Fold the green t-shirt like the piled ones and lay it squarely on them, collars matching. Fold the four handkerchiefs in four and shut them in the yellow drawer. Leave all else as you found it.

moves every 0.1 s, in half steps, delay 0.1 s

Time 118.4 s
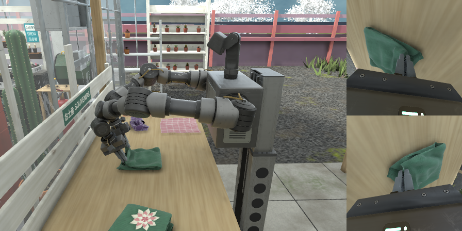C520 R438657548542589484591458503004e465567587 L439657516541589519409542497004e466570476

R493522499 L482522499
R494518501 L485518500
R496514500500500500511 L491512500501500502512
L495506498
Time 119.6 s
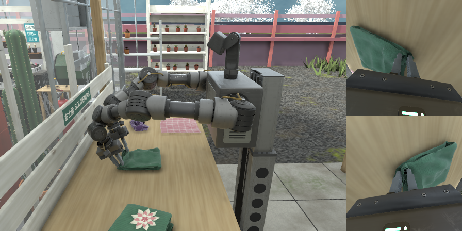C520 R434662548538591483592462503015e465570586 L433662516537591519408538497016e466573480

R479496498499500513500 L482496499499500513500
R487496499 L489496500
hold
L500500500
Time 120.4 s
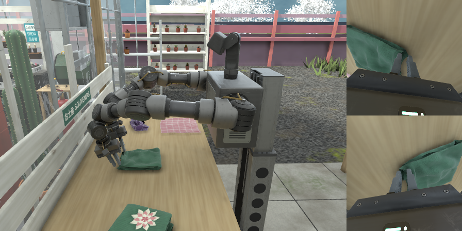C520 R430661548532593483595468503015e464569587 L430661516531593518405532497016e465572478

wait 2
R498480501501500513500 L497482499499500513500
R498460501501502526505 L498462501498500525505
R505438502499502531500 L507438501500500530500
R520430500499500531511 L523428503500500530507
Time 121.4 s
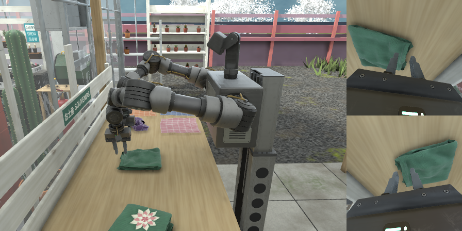C520 R440642548501599483600499502032e470546611 L440642516500599517400500496032e470552452

R598480504 L597478502
R597496502501500497504e511482519 L597496502499500498504e508486483
R597510501e506490508 L599510502e504494494
R593516502e501498502 L599520502e500504500
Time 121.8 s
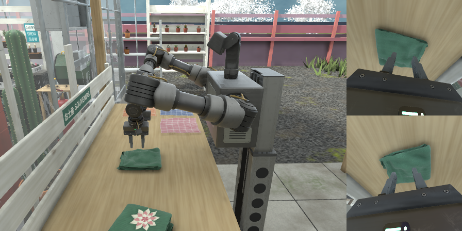C520 R460638549499598482600501503042e472542616 L460638517498598517400498496042e472549448

R587528503501500502500e496510495 L595530501500502500500e493512510
R573536502500500504500e491516484 L584536502500502504500
R553540500501498506500 L562540501501500506500
R531536501500498504500 L538536501500500504500
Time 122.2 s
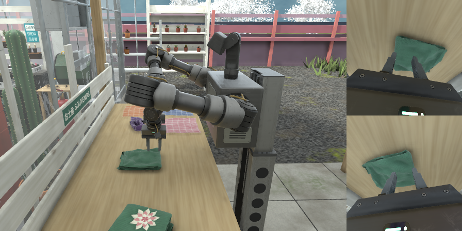C520 R476644549497598483600504502042e471545614 L479644517496598517400496497042e471552451

R515524500 L518522501
L504508500
hold
hold
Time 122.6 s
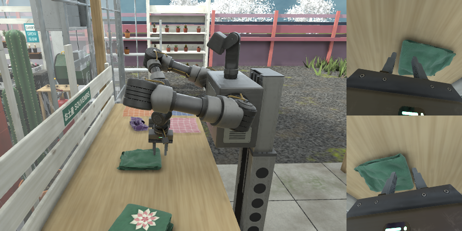C520 R479648549495598482600505503042e470547612 L482648517494598517400495497042e470554453

hold
R500496515 L500500509498500501500
R499494531502500499496 L498502521495500502500
R499492551504500498500 L498506534493500503500
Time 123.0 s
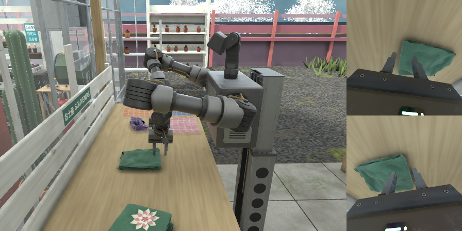C520 R479647551496598483600505503042e470547615 L482648518494598516400494497042e469553456

R501490565505500498493 L496508541488498503500
R501486570507502497500 L496508541488498503500
R501486570507502497496e525480557 L496508541488500503503
R502486569507500497500 L496512535486500504500
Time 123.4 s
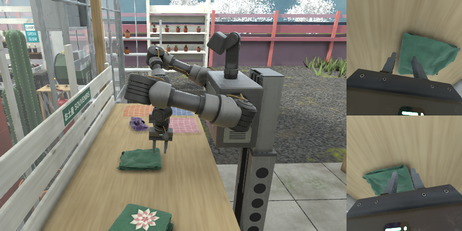C520 R479645564497599487600503502031e474544627 L481650526492599509400492497042e468553471

R500486568507500497500 L497514528486498504500
R501486570509500496500 L498516521489498505500
R499486571509500496500 L498518516493500503500
R498486569510500498500 L500524511
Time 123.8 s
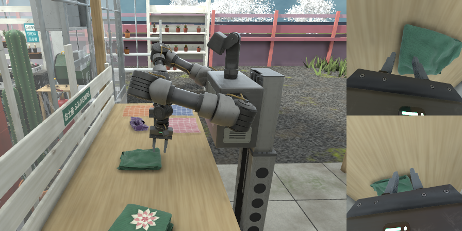C520 R479642579500600492600501503031e480542639 L481653532489599500401489497045e469554483

R499484566509500500500e534480542 L499528507
R500484568510500502500 L500534504
R499484566509500500500 L500536504
R500488555506500499500 L501534502
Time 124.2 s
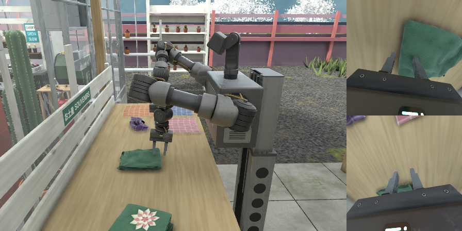C520 R479639593499600498600501503031e487539648 L480659533489599499401489497045e468560486

R499490538 L500530500
R500494520 L500518500
hold
hold
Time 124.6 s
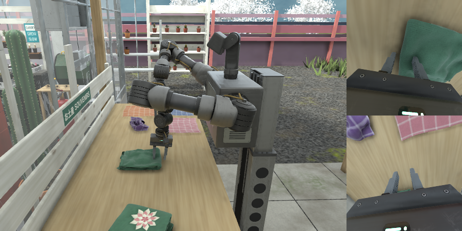C520 R478637600500600500600500503031e491539652 L480664534489599499401489497045e468563486

hold
hold
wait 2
L500502500
L500504500
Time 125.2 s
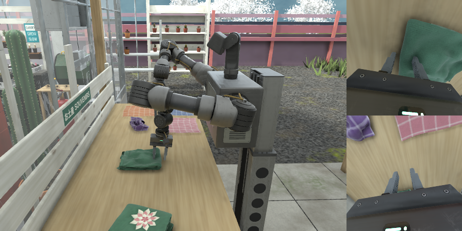C520 R478637600500600500600500503031e491539652 L480664534489599499401489497045e468564486

L500504500
L500504500
L500504500
L500506500
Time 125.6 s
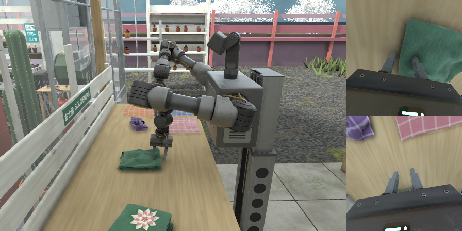C520 R478637600500600500600500503031e491539652 L480665534489599499401489497045e468564487

L499506498
L499504498500500500494
L497504499
L496504500500500500489
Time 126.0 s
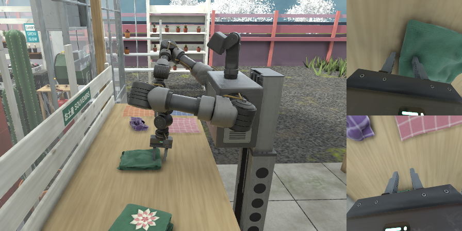C520 R478637600500600500600500503031e491539652 L480666534489599499401489497045e467565486

hold
L496502500500500500495
L496502500
L496502500500500500496
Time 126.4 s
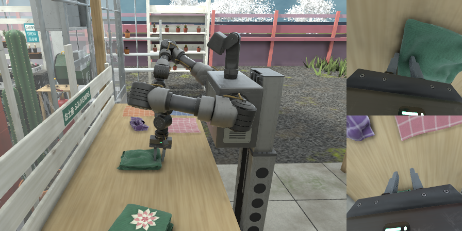C520 R478637600500600500600500503031e491539652 L479666533489599499401489497029e467565486

L496502500
L496504500501500497494
L494504501
L496502500500500500495
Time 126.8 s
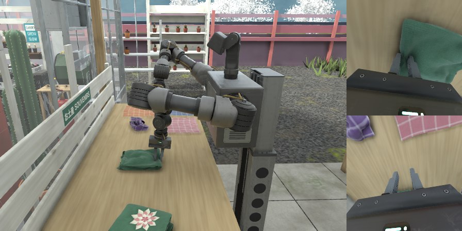C520 R478637600500600500600500503031e491539652 L478666534489599500401489497019e467566485

L496504500
L496504500500500500492
L493504499500500500493
L493504499
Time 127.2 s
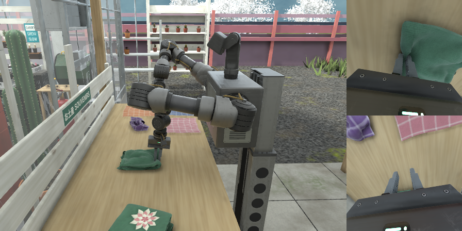C520 R478637600500600500600500503031e491539652 L477666534489599499401489497007e467566485

L493504499499500498495
L493504499
hold
L497504499
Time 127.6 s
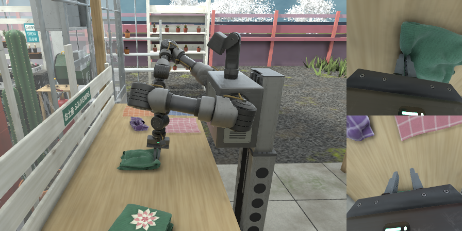C520 R478637600500600500600500503031e491539652 L476666534489599499401489497005e467566485

hold
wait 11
L497492499
L497480499
L496466500503500501500
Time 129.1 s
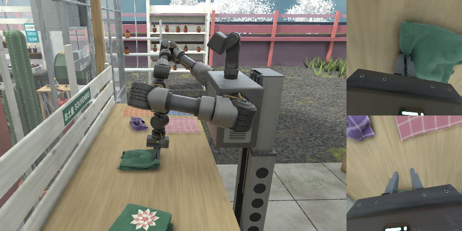C520 R478637600500600500600500503031e491539652 L476664533490599499401489497005e467564485

R500500500 L495454498
L493448499
L491448500
L488450499499498498500
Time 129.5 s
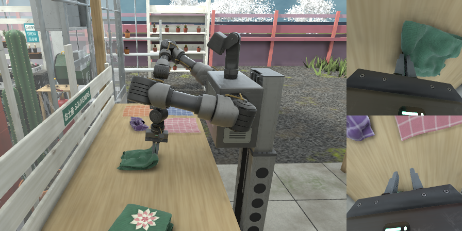C520 R478637600500600500600500503031e491539652 L474654533489599500401489497005e468557482

L486450498
L482450499501500497500
L478452499e511462484
L476454500501500497500
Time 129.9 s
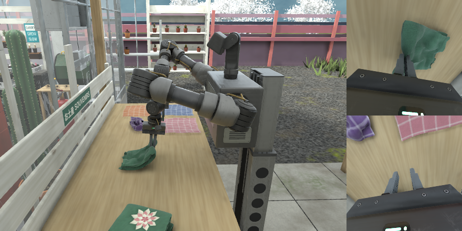C520 R478637600500600500600500503031e491539652 L471644533491600500400491497005e470549478

L474454501
L473456499498500496500
L471456498
L471456498501500497500
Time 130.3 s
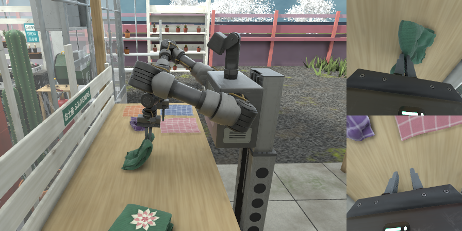C520 R478637600500600500600500503031e491539652 L465635533493600500400493497005e472543476

L471456500501500497500
L470458500
L469458499499500498500
R500500500 L469460499e512474501
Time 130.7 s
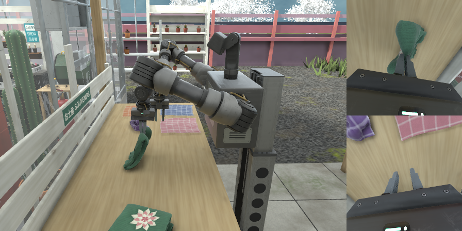C520 R478637600500600500600500503031e491539652 L459626533495600500400495497005e474539475

L469462499501500497500e516466506
L473470499e517468510
L479478498e515476509
L488488499
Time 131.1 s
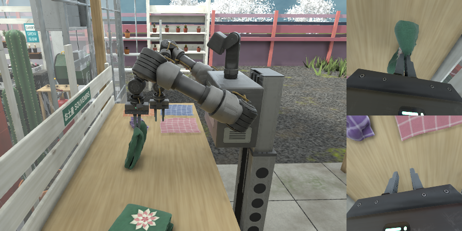C520 R478637600500600500600500503031e491539652 L453620532496600501400496497005e477533476

L496494500
hold
hold
hold
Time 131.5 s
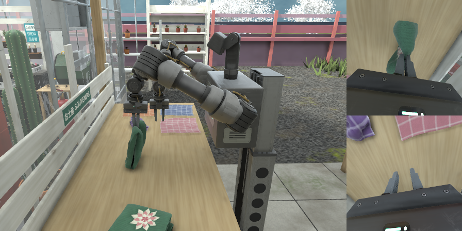C520 R478637600500600500600500503031e491539652 L453619532496600501400496497005e478532476

hold
hold
hold
L500500500499500498500
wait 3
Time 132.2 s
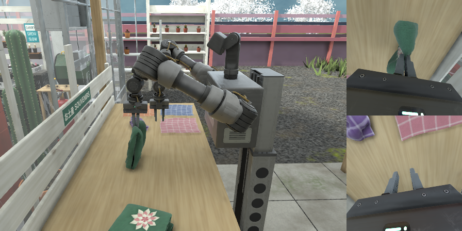C520 R478637600500600500600500503031e491539652 L453619532497600500400497497005e477532476

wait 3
R500498500 L500496500
R500488500e499486498 L500486500e500486500
R500472500e498470496 L502470499e500470500
R502456499e499456498 L502456499e502456499
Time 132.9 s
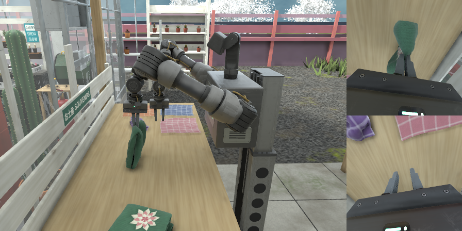C520 R478636600500600500600500503031e491536652 L452617533497600500400497497005e478529476

R502446499e504450500 L502446499e504450498
R500444500e504450500 L500446500e504450498
R500450500e502454499 L500450500e502454499
R500458500e497458499 L500458500e500458500
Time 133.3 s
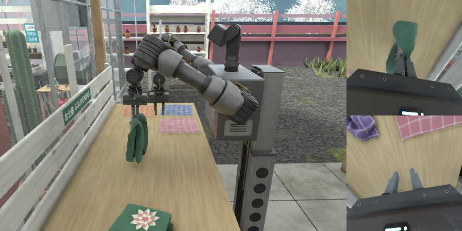C520 R478625600500600500600500503031e492525652 L453607532496600501400496497005e478519476

R500458500e499456498 L500456500e500456500
R500458500e499456498 L500456500e500456500
R502456499e499456498 L500456500e500456500
R502464499e495462498 L502464499e497460499
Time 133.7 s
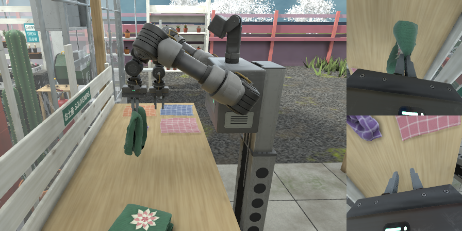C520 R478616600500600500600500503031e491516652 L452598532496600501400496497005e478510476

R500480500e493476499 L502480499e496474500
Re495492498
hold
hold
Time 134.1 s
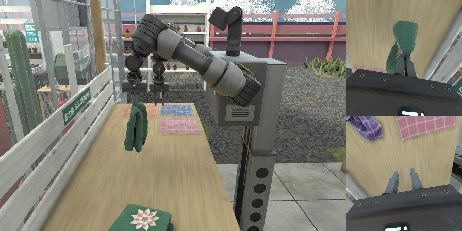C520 R478613600500600500600500503031e490513652 L453594532496600501400496497005e477507476

hold
hold
R502498499
B500500509
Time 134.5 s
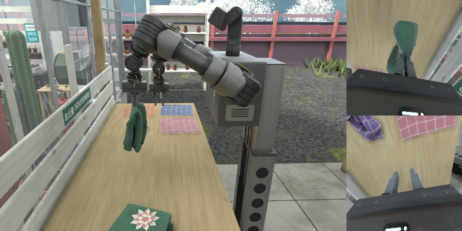C520 R478613600500600500600500503031e490513652 L453594532496600500400496497005e477507476

B500500526
B500500544
R499498492 L499500492 B500500556
B500500561
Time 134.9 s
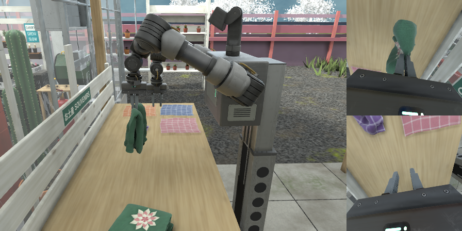C520 R473613591500600500599500512031e478513641 L453594522496600500401496488005e485507465

B500500557
B500500547
B500500531
R501500506
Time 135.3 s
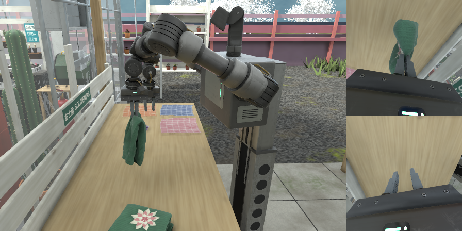C520 R465612572500600500596500527031e463513626 L457594501496600500404497472005e496507453

R501500506 L501498506
hold
hold
hold
